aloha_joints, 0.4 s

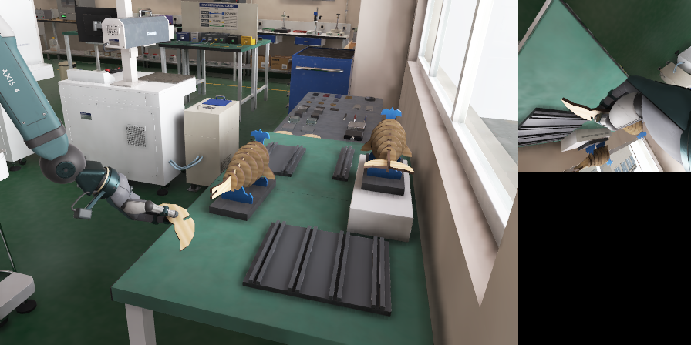R joints 52 29 132 -32 -126, 356 -444 108, 13 -97 -22, 62 26 -75, 3, tips 15 37 124, 21 54 125, 4 56 125. Torso joints 649. Base. Camera -376 -706 541, 91 10 -40, 12 -99 3
[0.915, 0.498, 2.312, -0.563, -2.205, 0.03, 0.015, 0.037, 0.124, 0.021, 0.054, 0.125, 0.004, 0.056, 0.125, 0.649, 0.000, 0.000, 0.000]

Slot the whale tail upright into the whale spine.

[0.896, 0.570, 2.227, -0.562, -2.679, 0.00, 0.015, 0.042, 0.122, 0.021, 0.050, 0.123, 0.004, 0.054, 0.124, 0.649, 0.000, 0.000, 0.000]
